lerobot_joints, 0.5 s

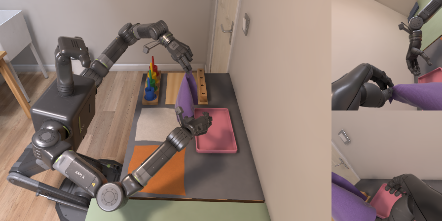R joints 85 27 -54 82 93 -46 46, 638 35 175, -21 87 -46, 96 26 6, 66, tips 15 6 124, 21 87 126, 4 87 126, -12 88 122, -28 89 109. L joints 145 53 -99 98 106 -47 -19, 591 172 332, 58 -5 -82, -41 85 -34, 0, tips 20 -48 122, 26 -58 126, 7 -49 123, -10 -43 56, -22 -41 51. Torso joints 135. Base. Camera 633 -726 891, -12 73 -67, 99 14 -4
{"right_j1.pos": 85.5, "right_j2.pos": 26.6, "right_j3.pos": -54.4, "right_j4.pos": 81.7, "right_j5.pos": 93.0, "right_j6.pos": -45.9, "right_j7.pos": 45.8, "right_grip.pos": 69, "right_thumb_x.pos": 14.9, "right_thumb_y.pos": 6.4, "right_thumb_z.pos": 124.4, "right_index_x.pos": 20.9, "right_index_y.pos": 87.0, "right_index_z.pos": 125.6, "right_middle_x.pos": 3.7, "right_middle_y.pos": 87.3, "right_middle_z.pos": 125.6, "right_ring_x.pos": -12.4, "right_ring_y.pos": 87.6, "right_ring_z.pos": 121.7, "right_little_x.pos": -27.7, "right_little_y.pos": 89.0, "right_little_z.pos": 108.7, "left_j1.pos": 144.5, "left_j2.pos": 53.2, "left_j3.pos": -99.1, "left_j4.pos": 98.1, "left_j5.pos": 105.6, "left_j6.pos": -47.3, "left_j7.pos": -18.9, "left_grip.pos": 0, "left_thumb_x.pos": 19.6, "left_thumb_y.pos": -48.3, "left_thumb_z.pos": 121.7, "left_index_x.pos": 26.5, "left_index_y.pos": -58.3, "left_index_z.pos": 125.9, "left_middle_x.pos": 7.4, "left_middle_y.pos": -49.0, "left_middle_z.pos": 123.1, "left_ring_x.pos": -10.2, "left_ring_y.pos": -42.7, "left_ring_z.pos": 56.1, "left_little_x.pos": -22.3, "left_little_y.pos": -41.4, "left_little_z.pos": 51.0, "t1.pos": 135.1, "forward.pos": 0.0, "left.pos": 0.0, "turn_left.pos": 0.0}

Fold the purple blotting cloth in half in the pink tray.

{"right_j1.pos": 84.9, "right_j2.pos": 25.5, "right_j3.pos": -52.4, "right_j4.pos": 78.5, "right_j5.pos": 98.7, "right_j6.pos": -50.0, "right_j7.pos": 39.3, "right_grip.pos": 65, "right_thumb_x.pos": 14.9, "right_thumb_y.pos": 8.0, "right_thumb_z.pos": 124.4, "right_index_x.pos": 20.9, "right_index_y.pos": 87.0, "right_index_z.pos": 125.6, "right_middle_x.pos": 3.7, "right_middle_y.pos": 86.0, "right_middle_z.pos": 125.6, "right_ring_x.pos": -12.4, "right_ring_y.pos": 86.0, "right_ring_z.pos": 121.7, "right_little_x.pos": -27.8, "right_little_y.pos": 88.1, "right_little_z.pos": 109.7, "left_j1.pos": 133.9, "left_j2.pos": 54.6, "left_j3.pos": -87.1, "left_j4.pos": 90.3, "left_j5.pos": 127.6, "left_j6.pos": -55.7, "left_j7.pos": -50.3, "left_grip.pos": 0, "left_thumb_x.pos": 19.6, "left_thumb_y.pos": -71.3, "left_thumb_z.pos": 108.7, "left_index_x.pos": 20.6, "left_index_y.pos": -40.2, "left_index_z.pos": 118.1, "left_middle_x.pos": 5.3, "left_middle_y.pos": -39.6, "left_middle_z.pos": 117.6, "left_ring_x.pos": -10.3, "left_ring_y.pos": -42.9, "left_ring_z.pos": 55.9, "left_little_x.pos": -22.0, "left_little_y.pos": -41.4, "left_little_z.pos": 50.9, "t1.pos": 135.1, "forward.pos": 0.1, "left.pos": 0.0, "turn_left.pos": 0.0}
